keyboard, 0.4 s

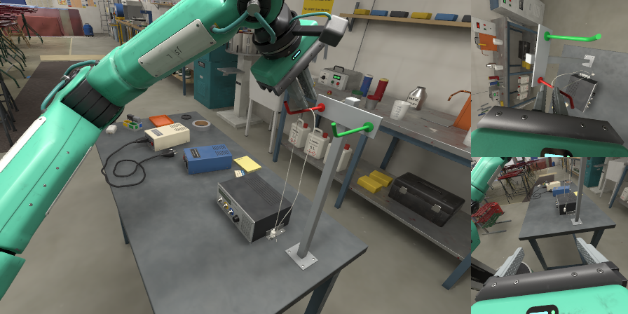R 276 362 73, -52 42 75, 82 -1 57, 110. L 141 130 449, 56 74 36, -62 67 -41, 13. Camera 574, 4 51 86, 100 -8 0

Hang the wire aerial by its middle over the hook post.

L> a18 r33 s12 z7
